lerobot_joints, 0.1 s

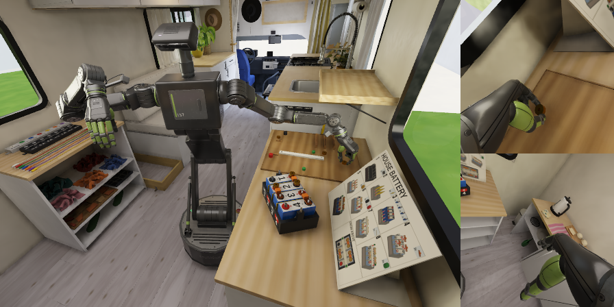R joints 86 63 -46 129 -92 95 -139, 379 -209 382, 0 -1 -100, 92 39 0, 96, tips 15 -12 123, 21 106 124, 4 106 125, -13 107 122, -28 104 102. L joints -39 39 72 73 61 -60 -21, 96 769 47, 0 0 -100, -70 -72 0, 8, tips 15 -30 124, 15 -63 125, 6 -43 65, -10 -41 58, -21 -40 52. Torso joints 457. Base. Camera 1005 282 726, -82 -10 -56, -7 100 -7
{"right_j1.pos": 85.8, "right_j2.pos": 62.5, "right_j3.pos": -46.4, "right_j4.pos": 128.9, "right_j5.pos": -91.7, "right_j6.pos": 95.1, "right_j7.pos": -139.2, "right_grip.pos": 100, "right_thumb_x.pos": 15.0, "right_thumb_y.pos": -12.1, "right_thumb_z.pos": 123.1, "right_index_x.pos": 21.1, "right_index_y.pos": 105.7, "right_index_z.pos": 124.2, "right_middle_x.pos": 4.0, "right_middle_y.pos": 106.3, "right_middle_z.pos": 125.3, "right_ring_x.pos": -12.5, "right_ring_y.pos": 106.7, "right_ring_z.pos": 121.6, "right_little_x.pos": -28.1, "right_little_y.pos": 104.4, "right_little_z.pos": 102.2, "left_j1.pos": -39.4, "left_j2.pos": 39.2, "left_j3.pos": 72.4, "left_j4.pos": 73.0, "left_j5.pos": 61.1, "left_j6.pos": -59.8, "left_j7.pos": -20.7, "left_grip.pos": 9, "left_thumb_x.pos": 15.0, "left_thumb_y.pos": -30.0, "left_thumb_z.pos": 124.1, "left_index_x.pos": 15.2, "left_index_y.pos": -63.5, "left_index_z.pos": 125.3, "left_middle_x.pos": 6.2, "left_middle_y.pos": -43.5, "left_middle_z.pos": 65.2, "left_ring_x.pos": -9.8, "left_ring_y.pos": -40.8, "left_ring_z.pos": 57.6, "left_little_x.pos": -21.2, "left_little_y.pos": -40.2, "left_little_z.pos": 52.3, "t1.pos": 457.4, "forward.pos": 0.0, "left.pos": 0.0, "turn_left.pos": 0.0}

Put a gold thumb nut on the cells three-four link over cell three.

{"right_j1.pos": 85.8, "right_j2.pos": 62.5, "right_j3.pos": -46.4, "right_j4.pos": 128.9, "right_j5.pos": -91.8, "right_j6.pos": 95.1, "right_j7.pos": -139.2, "right_grip.pos": 100, "right_thumb_x.pos": 14.9, "right_thumb_y.pos": -12.0, "right_thumb_z.pos": 123.1, "right_index_x.pos": 21.1, "right_index_y.pos": 105.6, "right_index_z.pos": 124.2, "right_middle_x.pos": 3.9, "right_middle_y.pos": 106.3, "right_middle_z.pos": 125.3, "right_ring_x.pos": -12.6, "right_ring_y.pos": 106.7, "right_ring_z.pos": 121.6, "right_little_x.pos": -28.2, "right_little_y.pos": 104.3, "right_little_z.pos": 102.2, "left_j1.pos": -41.2, "left_j2.pos": 39.7, "left_j3.pos": 73.5, "left_j4.pos": 77.3, "left_j5.pos": 65.5, "left_j6.pos": -63.9, "left_j7.pos": -24.9, "left_grip.pos": 0, "left_thumb_x.pos": 17.0, "left_thumb_y.pos": -43.6, "left_thumb_z.pos": 120.3, "left_index_x.pos": 17.2, "left_index_y.pos": -49.8, "left_index_z.pos": 121.2, "left_middle_x.pos": 6.2, "left_middle_y.pos": -43.9, "left_middle_z.pos": 63.5, "left_ring_x.pos": -10.2, "left_ring_y.pos": -41.7, "left_ring_z.pos": 56.4, "left_little_x.pos": -20.9, "left_little_y.pos": -40.5, "left_little_z.pos": 51.8, "t1.pos": 457.4, "forward.pos": -0.1, "left.pos": 0.0, "turn_left.pos": 0.0}
